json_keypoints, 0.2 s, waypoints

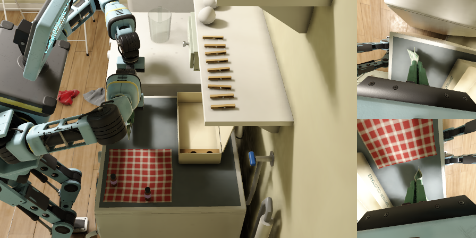R 405 20 130, 1 0 -100, -100 2 -1, 3. L 402 238 129, 0 0 -100, 100 -1 0, 2. Base. Camera 539 -1135 1359, 3 68 -73, 100 -3 2
{"right": {"points": [403.6, 20.1, 250.1, 416.1, 19.7, 130.2, 393.0, 20.1, 130.0]}, "left": {"points": [401.9, 237.7, 249.2, 413.0, 237.5, 129.2, 390.9, 237.8, 129.2]}, "base": [0.0, 0.0, 0.000]}

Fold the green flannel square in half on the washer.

{"right": {"points": [411.5, 18.5, 262.1, 426.0, 18.1, 142.3, 400.9, 18.9, 141.9]}, "left": {"points": [408.9, 237.3, 261.2, 420.9, 236.9, 141.3, 400.2, 237.5, 141.0]}, "base": [-0.9, 0.3, 0.001]}
